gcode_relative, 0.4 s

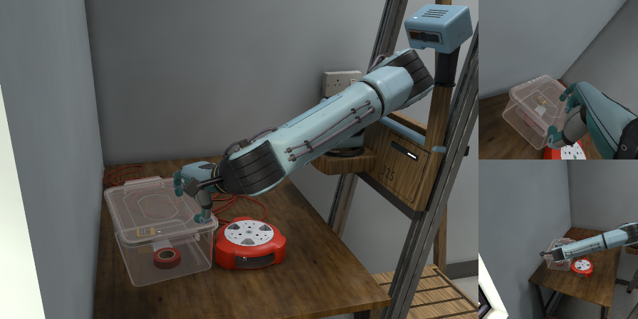R 743 294 933, 19 -36 -91, 38 -83 41, 38, tips 15 11 114, 15 85 116, 6 44 72, -10 39 63, -21 39 56. Camera 841 1134 1367, -22 -90 -37, -97 24 0

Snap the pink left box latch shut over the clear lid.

G91 G1 X-13.7 Y3.7 Z16.8 A-6.6 B-2.5 C6.5 S47.6
M100 (thumb) 0.5 -2.5 4.4
M100 (index) -0.2 4.0 5.1
M100 (ring) 0.1 1.0 1.8
M100 (little) -0.4 0.2 0.9
